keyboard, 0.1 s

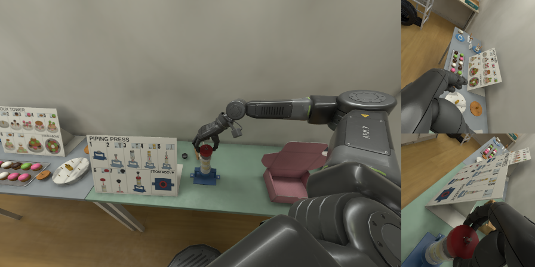R 27 450 397, 0 100 0, -100 0 -2, 52, tips 15 15 124, 24 82 125, 6 81 125, -10 42 56, -22 42 51. L -502 141 219, -7 43 90, 96 -23 18, 96, tips 15 12 123, 21 -106 124, 4 -106 125, -13 -107 122, -28 -104 102. Base. Head -28 42. Camera 684, 0 67 74, 100 0 0

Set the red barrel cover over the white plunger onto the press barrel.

R> f3 x14
